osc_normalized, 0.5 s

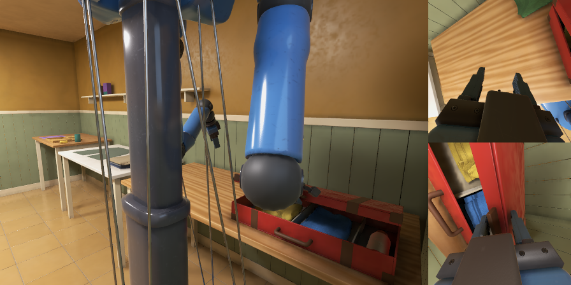R 379 -156 994, 81 2 -59, 59 2 81, 45. L 468 349 1120, 52 17 -84, -40 -81 -42, 60. Base. Camera -401 -463 1308, 72 68 -16, 69 -73 0

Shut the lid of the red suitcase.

[-0.105, 0.001, -0.247, 0.006, -0.063, -0.001, 0.05, 0.000, 0.000, 0.000, 0.000, 0.000, 0.000, -0.27, 0.000, 0.000, 0.000]
